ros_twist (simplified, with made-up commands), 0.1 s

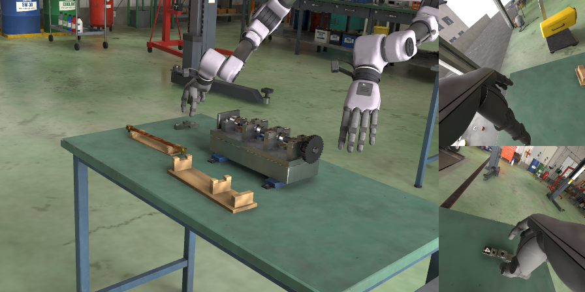R 208 -643 64, 11 -8 -99, -78 -62 -4, 34, tips 15 13 124, 24 81 126, 5 44 74, -11 40 66, -27 38 59. L 706 -47 209, 0 0 -100, -100 0 0, 96, tips 15 12 123, 26 -105 124, 5 -106 125, -16 -106 122, -40 -102 103. Base. Camera 1997 36 609, -90 -28 -33, -32 95 6

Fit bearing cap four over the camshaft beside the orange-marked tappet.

right_twist: {linear: {x: 0.004, y: 0.002, z: -0.011}, angular: {x: -0.01, y: 0.06, z: -0.04}}
right_gripper: {position: 0.034}
right_thumb: {thumb_x: 0.000, thumb_y: 0.000, thumb_z: 0.000}
right_index: {index_x: 0.000, index_y: 0.000, index_z: 0.000}
right_middle: {middle_x: 0.000, middle_y: 0.000, middle_z: 0.000}
right_ring: {ring_x: 0.000, ring_y: 0.000, ring_z: 0.000}
right_little: {little_x: 0.000, little_y: 0.000, little_z: 0.000}
left_twist: {linear: {x: 0.000, y: 0.000, z: 0.000}, angular: {x: 0.00, y: 0.00, z: 0.00}}
left_gripper: {position: 0.096}
left_thumb: {thumb_x: 0.000, thumb_y: 0.000, thumb_z: 0.000}
left_index: {index_x: 0.000, index_y: 0.000, index_z: 0.000}
left_middle: {middle_x: 0.000, middle_y: 0.000, middle_z: 0.000}
left_ring: {ring_x: 0.000, ring_y: 0.000, ring_z: 0.000}
left_little: {little_x: 0.000, little_y: 0.000, little_z: 0.000}
cmd_vel: {linear: {x: 0.000, y: 0.000}, angular: {z: 0.00}}
